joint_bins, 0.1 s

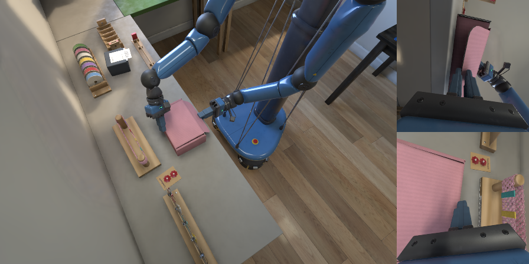R joints -12 37 47 30 -68 73, 669 15 865, 19 51 -84, 89 26 36, 0. L joints -47 -3 58 -120 -56 45, 475 25 813, 100 -2 2, -2 0 100, 11. Torso joints 723. Base. Camera 733 470 1672, -21 -39 -89, -86 52 -2

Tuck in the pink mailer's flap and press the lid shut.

128 127 130 128 127 128 0 129 125 138 132 132 121 22 128 128 128 128
